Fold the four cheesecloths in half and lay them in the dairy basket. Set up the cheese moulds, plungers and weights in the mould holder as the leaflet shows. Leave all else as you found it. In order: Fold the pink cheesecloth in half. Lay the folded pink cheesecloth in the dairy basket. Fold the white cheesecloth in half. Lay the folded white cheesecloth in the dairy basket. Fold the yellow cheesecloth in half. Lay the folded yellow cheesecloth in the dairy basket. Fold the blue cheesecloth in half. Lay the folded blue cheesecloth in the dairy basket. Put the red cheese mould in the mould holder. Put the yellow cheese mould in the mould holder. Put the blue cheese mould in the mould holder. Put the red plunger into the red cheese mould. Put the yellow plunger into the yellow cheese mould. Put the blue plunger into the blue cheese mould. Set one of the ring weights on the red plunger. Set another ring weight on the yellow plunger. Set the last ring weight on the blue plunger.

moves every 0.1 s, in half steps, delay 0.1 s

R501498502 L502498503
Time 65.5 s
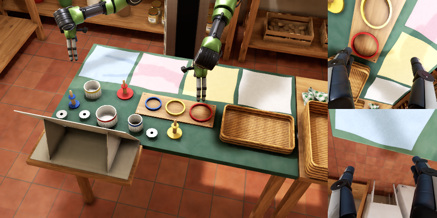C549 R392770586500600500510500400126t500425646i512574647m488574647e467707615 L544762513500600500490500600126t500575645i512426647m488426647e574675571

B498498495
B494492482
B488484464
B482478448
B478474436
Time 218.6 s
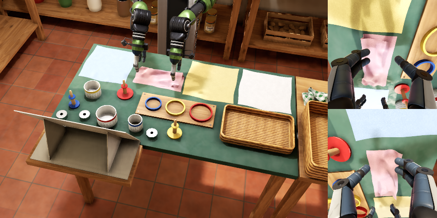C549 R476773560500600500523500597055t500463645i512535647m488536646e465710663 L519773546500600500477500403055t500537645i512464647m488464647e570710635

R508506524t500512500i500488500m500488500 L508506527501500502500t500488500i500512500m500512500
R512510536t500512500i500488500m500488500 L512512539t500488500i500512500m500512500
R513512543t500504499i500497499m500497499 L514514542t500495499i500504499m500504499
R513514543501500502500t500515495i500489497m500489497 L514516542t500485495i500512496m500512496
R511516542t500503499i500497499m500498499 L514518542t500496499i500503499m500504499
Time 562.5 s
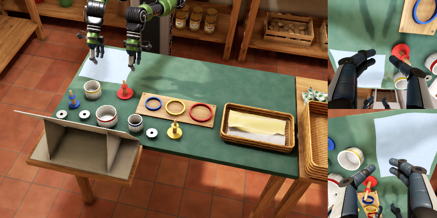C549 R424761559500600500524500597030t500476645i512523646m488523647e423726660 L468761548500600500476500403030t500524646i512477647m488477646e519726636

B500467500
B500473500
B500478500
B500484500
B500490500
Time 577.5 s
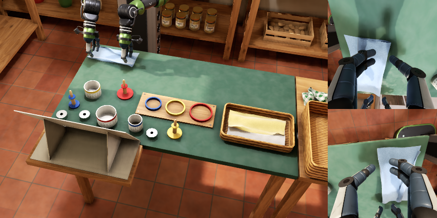C549 R414781593500600500523500597031t500475646i512523646m488524647e400727695 L458781582500600500477500403030t500524646i512477647m488477646e518727665

R494526509 L497526500
R497530510 L496530501
R496532508 L496532501
R499532506 L498532501
R500530503 L500528500
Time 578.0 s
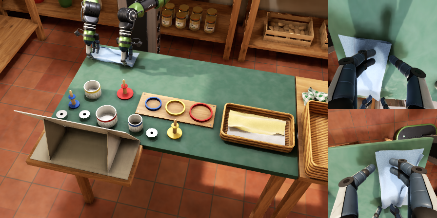C549 R413786594500600500523500597031t500475646i512523646m488524647e400726696 L457786582500600500477500403030t500524646i512477647m488477646e518727664

R501524502 L501524502
R501516502 L501516502
hold
Ri500500501m500499500
Rt500501500
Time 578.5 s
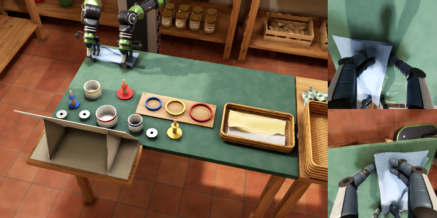C549 R413789594500600500523500597031t500475646i512523646m488523646e400726696 L457789582500600500477500403030t500524646i512478646m488477646e518727664

Li500499501m500500501
hold
Rm500499501
hold
Rt500505500i500497501m500496501 Lt500495500i500503501m500504501
R500504503t500506500i500496501m500495500 L501504504i500504500m500505500
R501506504i500495500m500494500 Lt500494500i500505500m500505500
R502506506t500506500i500494500m500494500 L502506506t500494500i500505500m500506500
R502506506t500505500m500494500 L502504506t500495500i500505500m500506500
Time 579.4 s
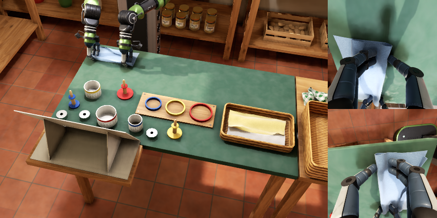C549 R413789595500600500523500597022t500481646i512520647m488520647e400726696 L458789583500600500477500403022t500519646i512480647m488480647e518727664

R500506507t500505500i500495500m500494500 L502504506t500494500i500505500
R500506507t500506500i500495500m500494500 L502504506t500494500i500505500m500506500
R502506509t500506500i500495500m500494500 L503504508t500494500i500505500m500506500
R502506509t500506500i500495500m500494500 L502504509t500494500i500505500m500506500
R502506509t500507499i500495500m500494500 L503506510t500493499i500505500m500506499
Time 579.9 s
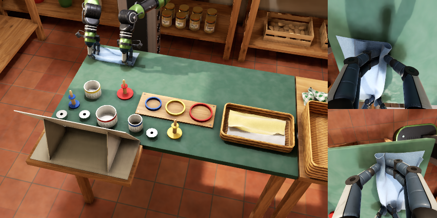C549 R413789596500600500523500597009t500488646i512514647m488513647e400726697 L458789584500600500477500403008t500511646i512487647m488486647e519727665

R502506513t500508499i500495500m500494500 L504506512t500498499i500505500m500506500
R504506515t500508499i500495500m500494500 L504506515i500505500m500505500
R503506518t500503499i500495500m500494500 L505506516i500505500m500505500
Ri500495500m500493499 Li500505500m500506500
Ri500494500 Li500505500m500506500
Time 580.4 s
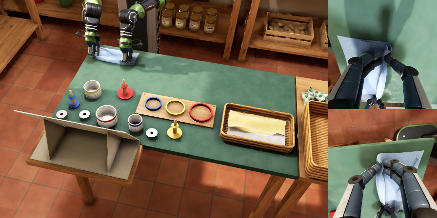C549 R414789597500600499523501597000t500489648i512508647m488506648e399726698 L458789585500600499477499403002t500512647i512493647m488494647e520726666

Ri500494500 Lt500496499i500505500
Rt500512495i500495497m500493497 Lt500483493i500509496m500510495
Rt500525487i500486492m500483491 Lt500471484i500518489m500519488
Rt500536478i500478486m500475485 Lt500463476i500524484m500526483
Rt500538475i500476485m500472482 Li500523485
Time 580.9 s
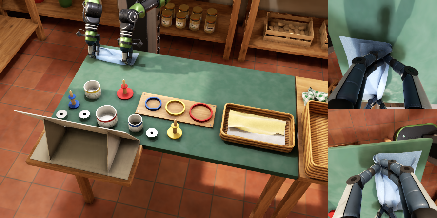C549 R414789597500600499523501597000t500488647i512503646m488503647e399726699 L458789585500600499477499403000t500511646i512499646m488499646e520726666

Rt500537476m500472483 Lm500524485
Lt500467478
hold
R500504507 L504502505
R499496506 L504494505i500522486
R499486506 L504482505
R500474503 L501470502
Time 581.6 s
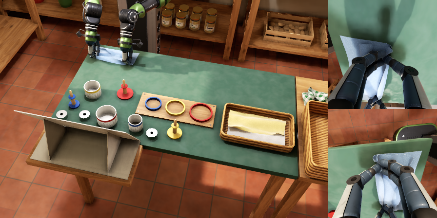C549 R414789598500600499523500597000t500489646i512502646m488503647e399726699 L458789586500600500477500403000t500509645i512500645m488499646e520726666

R499462498 L499462498
R498458494 L499458496
R497454490 L500456493
R495454486 L500454493
R496454485 L498454491
